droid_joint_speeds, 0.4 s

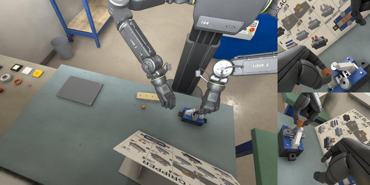R joints 95 53 -121 109 59 -15 32, 524 -136 101, 13 18 -97, 69 69 22, 14, tips 12 21 105, 12 58 105, 5 36 62, -8 33 56, -18 33 50. L joints 94 19 -116 108 45 -70 102, 508 8 97, 4 2 -100, -100 4 -3, 1, tips 13 -31 104, 13 -51 105, 6 -38 53, -9 -36 47, -18 -35 43. Torso joints 772. Base. Camera 855 -166 677, -52 -18 -84, -30 95 -1

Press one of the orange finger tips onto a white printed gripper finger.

[-0.01, 0.01, 0.01, 0.02, -0.02, -0.01, 0.01, 0.83, 0.000, 0.000, 0.000, 0.000, 0.000, 0.000, 0.000, 0.000, 0.000, 0.000, 0.000, 0.000, 0.000, 0.000, 0.000, 0.04, 0.02, 0.03, 0.05, 0.04, -0.03, -0.02, 1.00, -0.001, 0.013, 0.006, -0.001, -0.011, 0.007, 0.000, 0.000, 0.000, 0.000, 0.000, 0.000, 0.000, 0.000, 0.000, 0.000, 0.000, 0.000, 0.000]
